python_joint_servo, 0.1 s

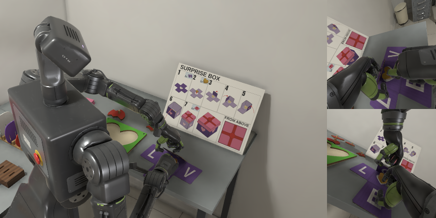R joints -8 17 -28 115 13 -34 12, 408 -28 15, 32 39 -87, 84 31 45, 14, tips 17 27 106, 17 67 108, 7 43 74, -10 40 66, -21 39 60. L joints 64 25 -86 101 44 -67 50, 458 2 54, -12 6 -99, -85 50 13, 22, tips 17 -21 106, 17 -73 108, 6 -43 75, -10 -40 66, -21 -39 59. Torso joints 454. Base. Camera -274 -783 1040, 54 61 -58, 77 -63 5
right.servo_j([-0.140, 0.289, -0.482, 2.000, 0.223, -0.602, 0.213])
right.gripper.move(0.014)
right.move_thumb(0.017, 0.027, 0.106)
right.move_index(0.017, 0.067, 0.108)
right.move_middle(0.007, 0.043, 0.074)
right.move_ring(-0.010, 0.040, 0.066)
right.move_little(-0.021, 0.039, 0.060)
left.servo_j([1.115, 0.435, -1.499, 1.754, 0.761, -1.163, 0.875])
left.gripper.move(0.022)
left.move_thumb(0.017, -0.021, 0.106)
left.move_index(0.017, -0.073, 0.108)
left.move_middle(0.006, -0.043, 0.075)
left.move_ring(-0.010, -0.040, 0.066)
left.move_little(-0.021, -0.039, 0.059)
torso.move(0.454)
base.move(0.000, 0.000, 0.000)

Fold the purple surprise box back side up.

right.servo_j([-0.142, 0.292, -0.484, 1.983, 0.225, -0.576, 0.208])
right.gripper.move(0.015)
right.move_thumb(0.016, 0.026, 0.107)
right.move_little(-0.021, 0.039, 0.059)
left.servo_j([1.115, 0.434, -1.499, 1.753, 0.764, -1.164, 0.874])
left.move_ring(-0.010, -0.040, 0.065)
